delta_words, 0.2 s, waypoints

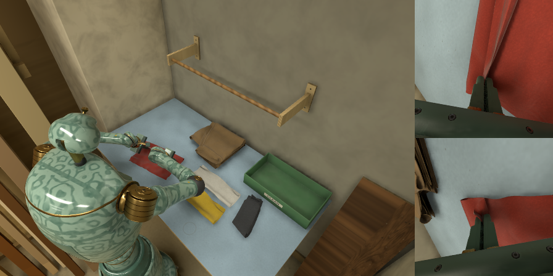R -228 1131 953, 27 82 51, -45 57 -69, 2. L -412 1131 1074, 24 82 51, -43 57 -71, 3. Base. Camera 1158, -2 70 71, 100 2 0

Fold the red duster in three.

R right 5 up 14 away 8 tipnear 1 open 2 L right 4 up 12 away 7 tipnear 1 close 3 B500500500
